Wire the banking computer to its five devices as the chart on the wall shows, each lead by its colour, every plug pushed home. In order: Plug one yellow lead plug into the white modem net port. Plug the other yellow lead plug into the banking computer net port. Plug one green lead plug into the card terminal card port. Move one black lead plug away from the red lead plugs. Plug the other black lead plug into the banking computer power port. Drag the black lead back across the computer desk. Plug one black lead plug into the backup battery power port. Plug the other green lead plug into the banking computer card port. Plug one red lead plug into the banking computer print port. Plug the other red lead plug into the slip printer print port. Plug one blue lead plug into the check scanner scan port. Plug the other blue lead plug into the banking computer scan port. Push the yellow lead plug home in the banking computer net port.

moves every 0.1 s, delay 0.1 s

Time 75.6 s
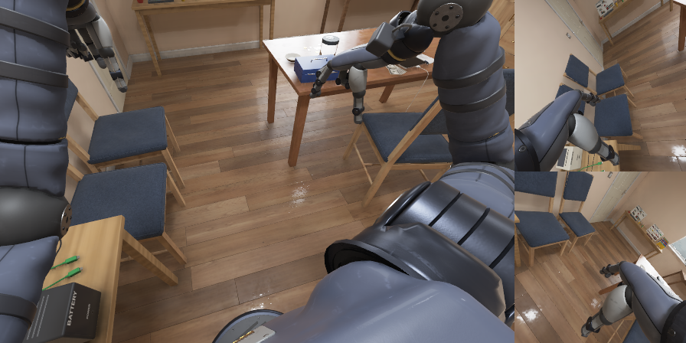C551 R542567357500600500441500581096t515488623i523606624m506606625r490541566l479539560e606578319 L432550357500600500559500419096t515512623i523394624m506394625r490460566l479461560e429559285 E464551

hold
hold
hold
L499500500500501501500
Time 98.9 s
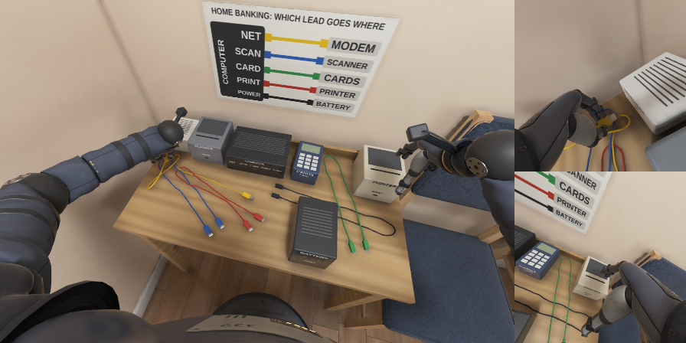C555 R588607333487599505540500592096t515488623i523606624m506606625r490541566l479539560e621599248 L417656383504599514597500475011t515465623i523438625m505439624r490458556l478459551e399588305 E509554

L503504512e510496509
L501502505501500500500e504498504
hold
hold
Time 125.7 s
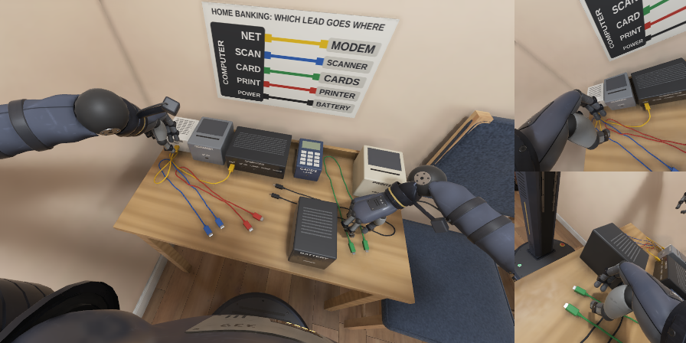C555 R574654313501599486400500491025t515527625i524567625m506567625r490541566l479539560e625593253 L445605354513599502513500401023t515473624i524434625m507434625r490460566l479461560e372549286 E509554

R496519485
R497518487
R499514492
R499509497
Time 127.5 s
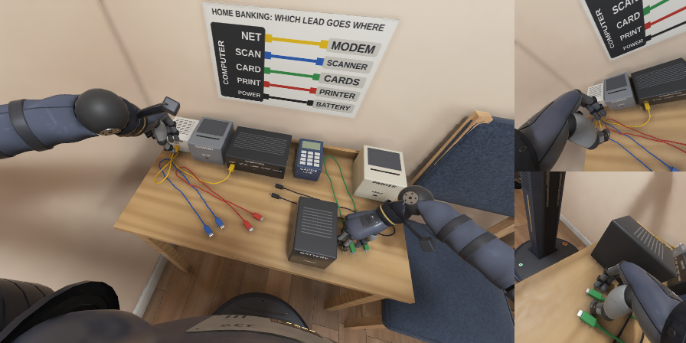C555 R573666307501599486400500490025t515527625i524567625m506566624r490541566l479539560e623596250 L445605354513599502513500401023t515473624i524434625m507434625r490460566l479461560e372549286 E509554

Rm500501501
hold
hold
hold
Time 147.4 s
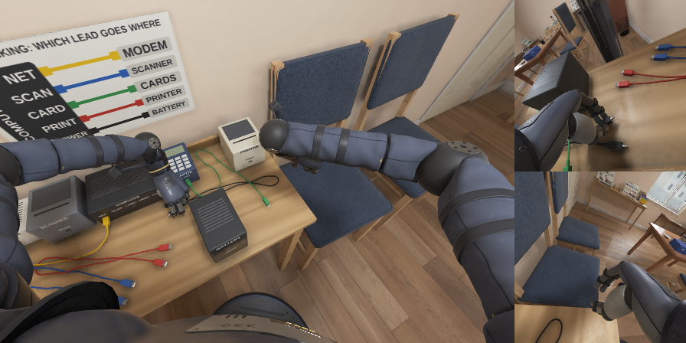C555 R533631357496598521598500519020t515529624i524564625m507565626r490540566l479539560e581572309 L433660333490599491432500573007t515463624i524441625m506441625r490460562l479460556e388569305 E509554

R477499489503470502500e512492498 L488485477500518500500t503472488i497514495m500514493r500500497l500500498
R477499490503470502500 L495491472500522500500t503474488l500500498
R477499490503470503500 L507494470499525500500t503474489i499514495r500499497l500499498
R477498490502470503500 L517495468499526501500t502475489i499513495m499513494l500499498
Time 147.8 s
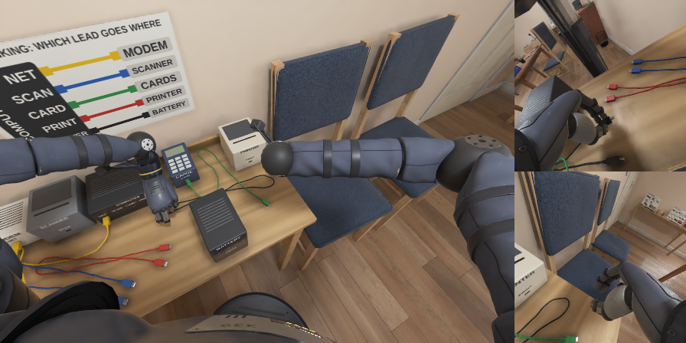C555 R522631352484596521579500561020t515529624i524564625m507565626r490540566l479539560e586568308 L428654324488599494453500588007t515463624i522441625m506441625r491460559l479460553e383565301 E509554

R477498491502470503500e514492496 L523497467500526501500t502476490i499512495r499499498
R477499491502470504500e513491496 L524498467500525500500t502477490m499512494r499499499l500499499
R477499491502470504500e513491496 L524498466499523500500t502478491i498511496
R477498491501470504500e511492496 L523499465499522500500r500498499
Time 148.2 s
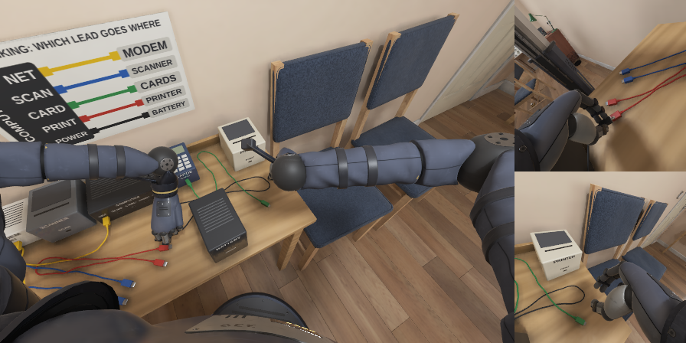C555 R511630348471595514543500590020t515529624i524564625m507565626r490540566l479539560e592565307 L437653310486599499491499600007t515463624i524441625m507441625r490459557l478459551e386566304 E509554

R477499491500470504500e509492497 L523500465499521500500
R476499492500470504500e506490499 L523500464499520500500
R476498492500470504500e502489501 L523500466500521500500t500478491m499510496
R476498492499470504500e497484504 L524500468500521500500t501487494
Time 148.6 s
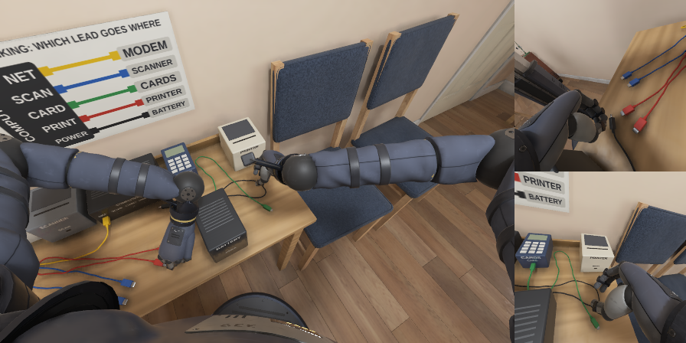C555 R500630343463593499498500600020t515529624i524564625m507565626r490540566l479539560e595561306 L447652294486599503524500597000t516453621i523445624m506448622r490457556l478458551e395570310 E509554

R476499493499471504500e488481508 L526500470500521500500t499509504i501499502m500496504r500503510l501503508
R485499497499482503500 L518500482500513500500t499504502i500499501m500498502
Lt499508503i500498501m500496502
Li500500501
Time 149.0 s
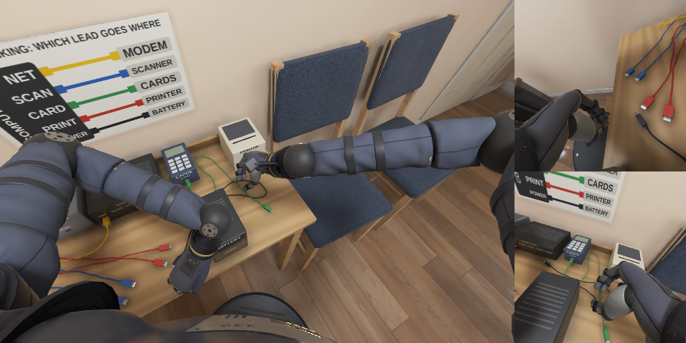C555 R491629339462591483460500591020t515529624i524564625m507565626r490540566l479539560e592555308 L457653283487599508550500586000t516457623i524444625m506446625r490460563l479461557e409577318 E509554

R500500500500500500500 L500500500500500500500t499506501i500498500m500497500r500500501l500500501
R500500499 L499498501500498500500t500512500i500491500m500489500
R500500500 L498495503500493500500t500511500i500490499m500489500
L496490506500486500500i500492500
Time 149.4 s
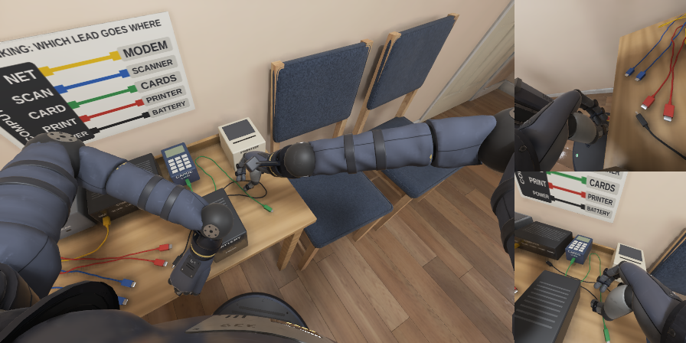C555 R491629339462591483459500591020t515529624i524564625m507565626r490540566l479539560e592554308 L457652283487599508550500587008t515465624i523441625m506441625r490460566l479461560e409577318 E509554

L494486509500479500500
L492485511500474500500
L491486512500470500500
L491491513500469499500
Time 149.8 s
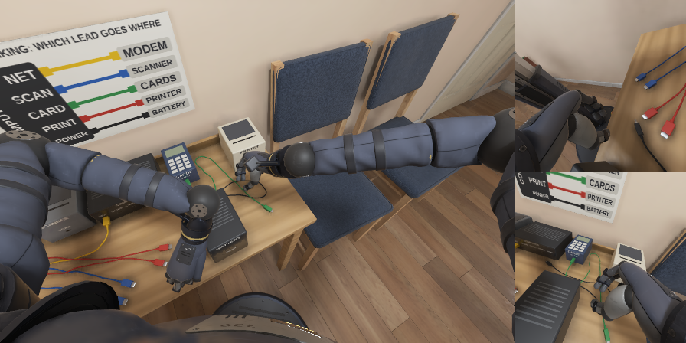C555 R491629339462591483459500591020t515529624i524564625m507565626r490540566l479539560e592554308 L454647286485599503522500598024t515473624i523434625m506433625r490460566l479461560e398572313 E509554

L491495513500469499500
L490498513500469500500
L490500513500470500500
L491501513500470500500
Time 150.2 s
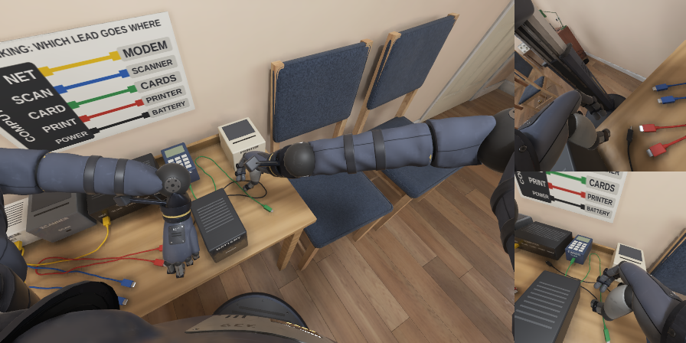C555 R491629339462591483459500591020t515529624i524564625m507565626r490540566l479539560e592554308 L451644291486599497480500598024t515473624i523434625m506433625r490460566l479461560e384566301 E509554

L491502513500469500500
L490506513500469499500
L490511512500470499500
L491516512501471500500e489494482
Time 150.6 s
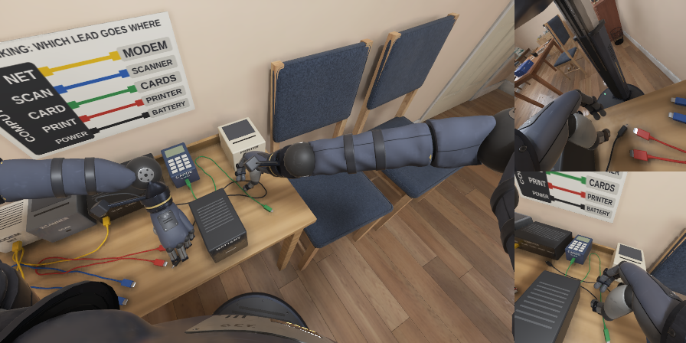C555 R491629339462591483459500591020t515529624i524564625m507565626r490540566l479539560e592554308 L446645297490599490432500574024t515473624i523434625m506433625r490460566l479461560e376563290 E509554

L491518511501473500500
L493515509501480500500
L496510505500487500500
L498505502500493500500
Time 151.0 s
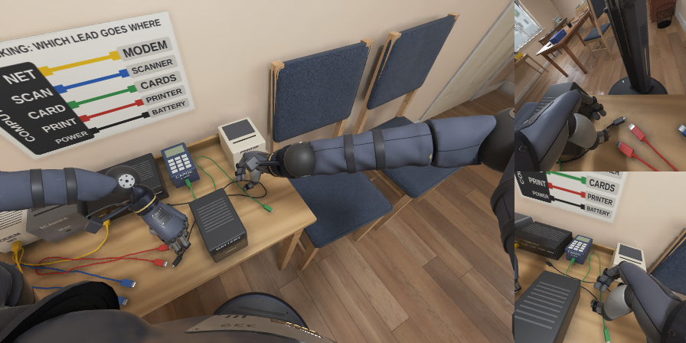C555 R491629339462591483459500591020t515529624i524564625m507565626r490540566l479539560e592554308 L442652302494599487409500542024t515473624i523434625m506433625r490460566l479461560e372561283 E509554

hold
L500500500
hold
hold
L501503497500502500500
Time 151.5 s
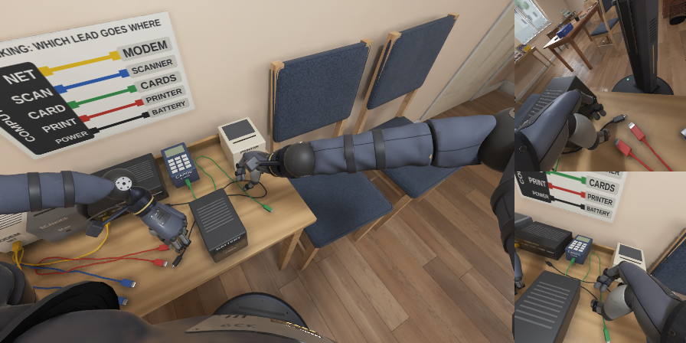C555 R491629339462591483459500591020t515529624i524564625m507565626r490540566l479539560e592554308 L442654303495599487407500536024t515473624i523434625m506433625r490460566l479461560e372562282 E509554

L502508494500503500500
L502515490500506500500
L502520486500508500500
L502520487500507500500
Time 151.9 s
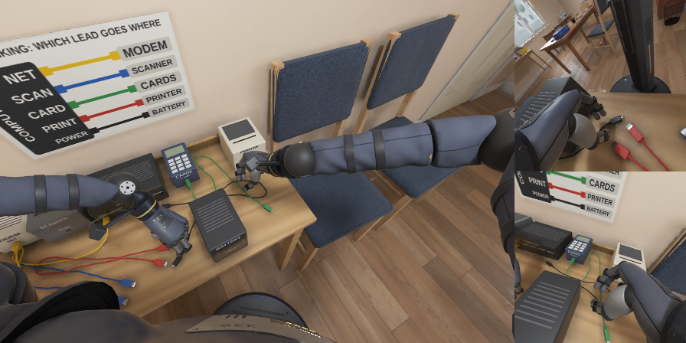C555 R491629339462591483459500591020t515529624i524564625m507565626r490540566l479539560e592554308 L442657300494599487409500541024t515473624i523434625m506433625r490460566l479461560e373563284 E509554

L501517491500504500500
L500512495
L500507498500501500500
L500503500
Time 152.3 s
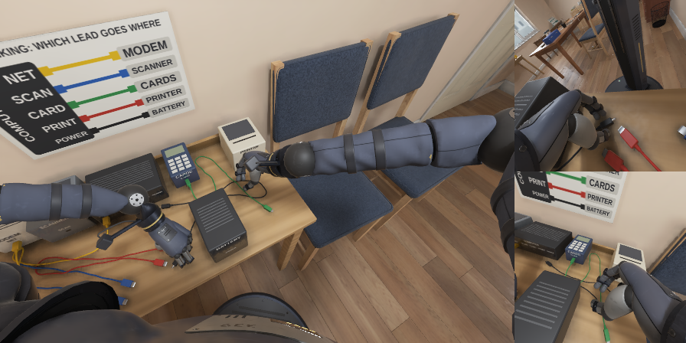C555 R491629339462591483459500591020t515529624i524564625m507565626r490540566l479539560e592554308 L443664296493599487412500548024t515473624i523434625m506433625r490460566l479461560e375567286 E509554

hold
hold
hold
Le499504495
Lm500500501e497509489
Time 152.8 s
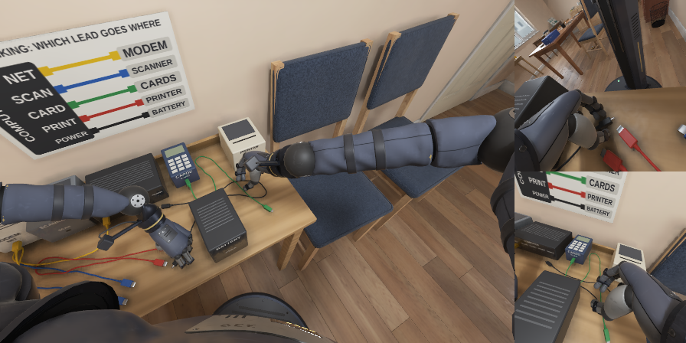C555 R491629339462591483459500591020t515529624i524564625m507565626r490540566l479539560e592554308 L443666296493599488412500548024t515473624i523434625m506433625r490460566l479461560e375568287 E509554

L500500499e497511488
Le498510489
Le498510489
Le499511489
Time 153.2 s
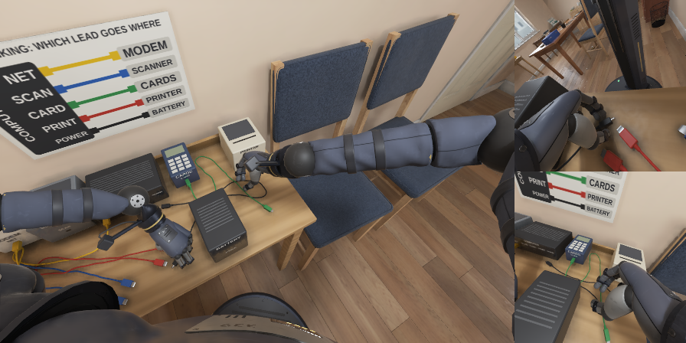C555 R491629339462591483459500591020t515529624i524564625m507565626r490540566l479539560e592554308 L443665296493599488412500548024t515473624i523434625m506433625r490460566l479461560e374572282 E509554

Le499512488
Lm500500499e500512488
Le500512488
Le501513488
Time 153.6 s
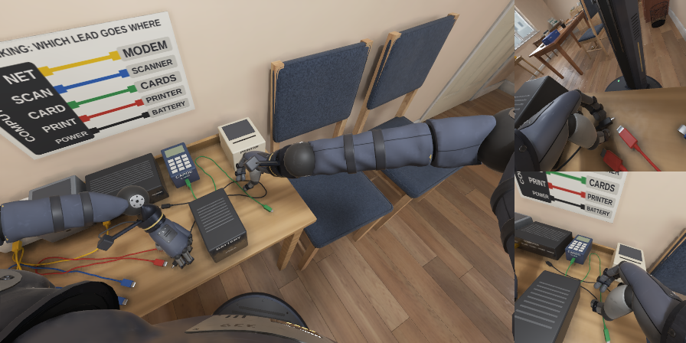C555 R491629339462591483459500591020t515529624i524564625m507565626r490540566l479539560e592554308 L443666296493599488412500548024t515473624i523434625m506433625r490460566l479461560e373577277 E509554

Le501513487
Lm500500501e502514486
L501500500e503516485
Le504517484
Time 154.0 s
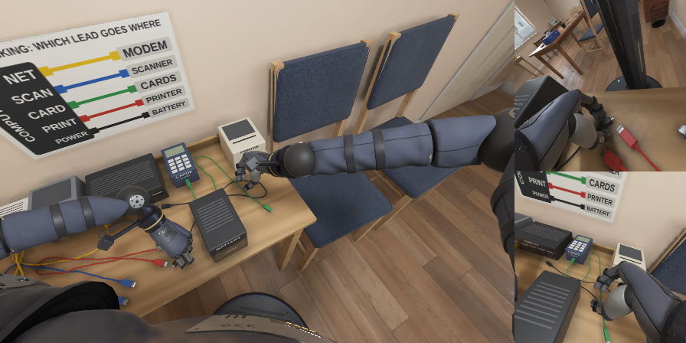C555 R491629339462591483459500591020t515529624i524564625m507565626r490540566l479539560e592554308 L443666296493599488412500548024t515473624i523434625m506433625r490460566l479461560e374583271 E509554

Le505518483
Lm500499500e507519483
Le509521482
Le512523480
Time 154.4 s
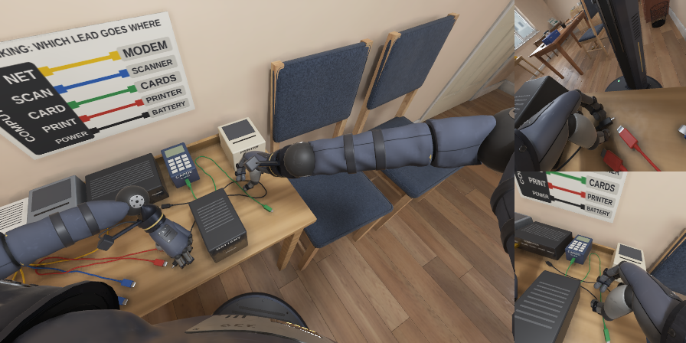C555 R491629339462591483459500591020t515529624i524564625m507565626r490540566l479539560e592554308 L443666296494599488412500548024t515473624i523434625m506434625r490460566l479461560e377591264 E509554

Le514524480
Le517525480
Le520526480
Le523526481
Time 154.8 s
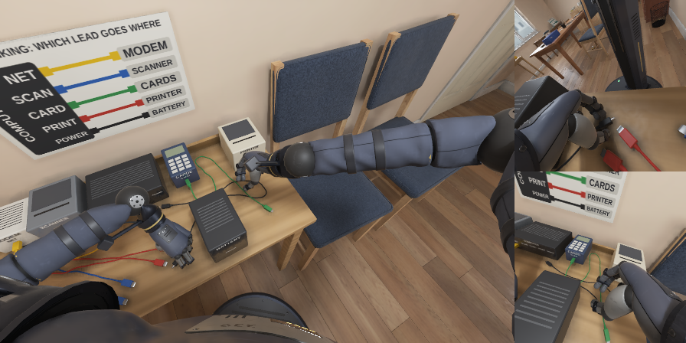C555 R491629339462591483459500591020t515529624i524564625m507565626r490540566l479539560e592554308 L443666296494599488412500548024t515473624i523434625m506433625r490460566l479461560e383601255 E509554

Lt500495500i500504500m500505500e522523484
L500500500
L499500500t500495500i500505500m500505500
L499500500t500496500i500505500m500505500
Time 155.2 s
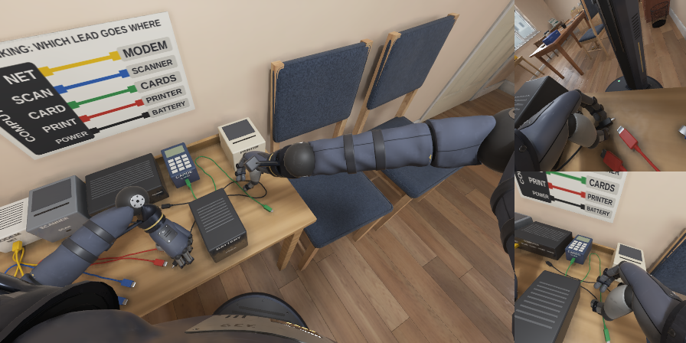C555 R491629339462591483459500591020t515529624i524564625m507565626r490540566l479539560e592554308 L443666296494599488412501548020t515471624i523435625m506435625r490460566l479461560e391610249 E509554

Lt500496500i500505500m500505500
Lt500496500i500505500m500505500
Lt500499500i500501500m500501500
Lt501486495i499506498m500506497r500500498l500500499
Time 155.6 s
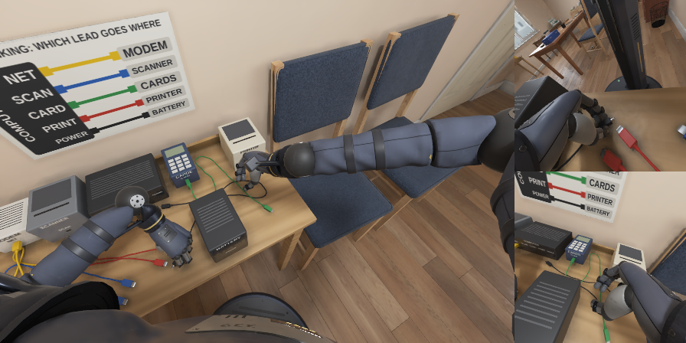C555 R491629339462591483459500591020t515529624i524564625m507565626r490540566l479539560e592554308 L443666296493599488412500548010t515467625i524441626m506441626r490460566l479461560e391610249 E509554

L499499500t503473489i498512495m499511494r500500497l500500497
L499497500500499500500t504466483i497516492m499516491l501500497
L500495498t504468484r500500497
L500492493500498500500t504467484i497517492m499517491r500500497l501499497
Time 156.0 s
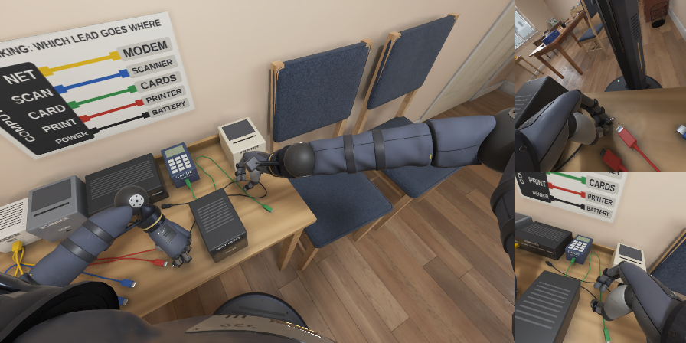C555 R491629339462591483459500591020t515529624i524564625m507565626r490540566l479539560e592554308 L442665296493599488412500548007t515464624i524442625m506442625r490460564l479461558e390609248 E509554

L498490488500496500500t504468484i497518493
L497490481500494500500r500500497l500500498
L497491475500492500500i496516494r500499497l500500498
L497494471500492500500
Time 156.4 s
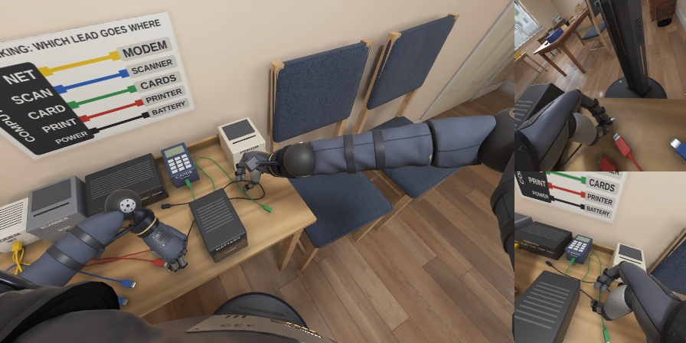C555 R491629339462591483459500591020t515529624i524564625m507565626r490540566l479539560e592554308 L442662292494599488410500544006t515464624i525443625m509442625r490460561l479460555e387606243 E509554

L498497469500493500500
L499499467500494500500i496516493r500499498l500499498
L500499467500494500500
L499499466500494500500e507486459
